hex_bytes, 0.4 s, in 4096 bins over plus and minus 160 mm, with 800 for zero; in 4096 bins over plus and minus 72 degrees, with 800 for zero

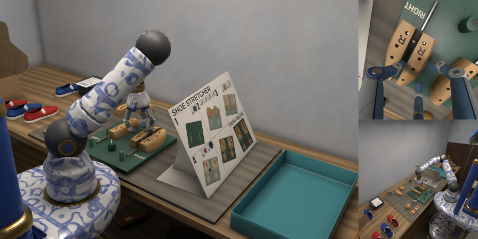R -122 674 1262, 11 99 -8, -80 14 58, 53, tips 0 -37 147, 27 17 146, -29 18 146. Base. Camera 754, 1 45 89, 100 -3 0

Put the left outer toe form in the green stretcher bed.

7F579D5707416C286D93F8007EF7FE82A8118017EE808801800800800
